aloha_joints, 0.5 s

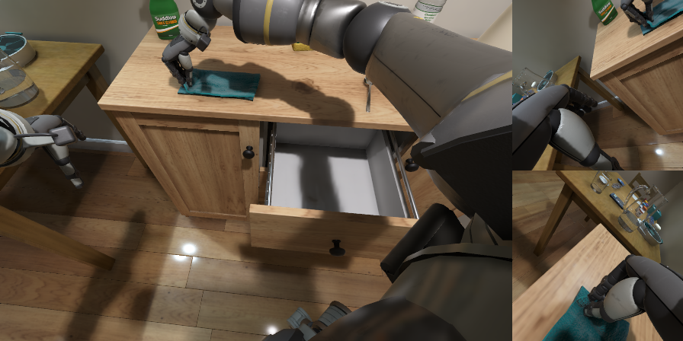R joints 105 44 -70 73 89 -59 -25, 806 -225 826, -3 -3 -100, 68 73 -4, 0, tips 12 29 106, 17 43 106, 2 40 107, -11 38 102, -23 40 91. L joints 86 29 -51 118 35 -92 44, 677 40 870, 4 -1 -100, -95 30 -4, 81, tips 13 10 103, 18 -89 104, 3 -89 105, -11 -90 102, -24 -88 86. Torso joints 113. Camera 306 -45 1184, 43 -35 -83, -63 -77 0
[1.497, 0.499, -0.888, 2.054, 0.602, -1.609, 0.773, 1.00, 0.013, 0.010, 0.103, 0.018, -0.089, 0.104, 0.003, -0.089, 0.105, -0.011, -0.090, 0.102, -0.024, -0.088, 0.086, 1.837, 0.773, -1.219, 1.269, 1.550, -1.035, -0.433, 0.00, 0.012, 0.029, 0.106, 0.017, 0.043, 0.106, 0.002, 0.040, 0.107, -0.011, 0.038, 0.102, -0.023, 0.040, 0.091, 0.113]

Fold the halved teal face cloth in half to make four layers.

[1.497, 0.499, -0.888, 2.054, 0.602, -1.609, 0.773, 1.00, 0.013, 0.010, 0.103, 0.018, -0.089, 0.104, 0.003, -0.089, 0.105, -0.011, -0.090, 0.102, -0.024, -0.088, 0.086, 1.848, 0.751, -1.218, 1.248, 1.545, -1.042, -0.430, 0.43, 0.013, 0.015, 0.104, 0.018, 0.063, 0.105, 0.003, 0.063, 0.105, -0.010, 0.061, 0.102, -0.024, 0.062, 0.093, 0.113]
